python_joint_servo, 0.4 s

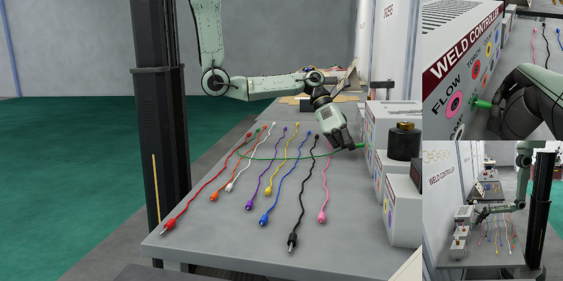R joints -10 -4 97 -37 -77 122, 550 -42 28, 52 8 -85, -9 -98 -15, 0, tips 21 54 127, 24 74 130, 8 54 76, -14 52 67. Torso joints 765. Base. Camera 362 -1217 364, -23 94 -25, 97 23 -5
arm.servo_j([-0.181, -0.066, 1.687, -0.642, -1.347, 2.122])
arm.gripper.move(0.000)
arm.move_thumb(0.021, 0.054, 0.127)
arm.move_index(0.024, 0.074, 0.130)
arm.move_middle(0.008, 0.054, 0.076)
arm.move_ring(-0.014, 0.052, 0.067)
torso.move(0.765)
base.move(0.000, 0.000, 0.000)

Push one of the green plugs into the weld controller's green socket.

arm.servo_j([-0.181, -0.051, 1.675, -0.642, -1.339, 2.118])
arm.move_thumb(0.023, 0.057, 0.125)
arm.move_index(0.025, 0.068, 0.128)
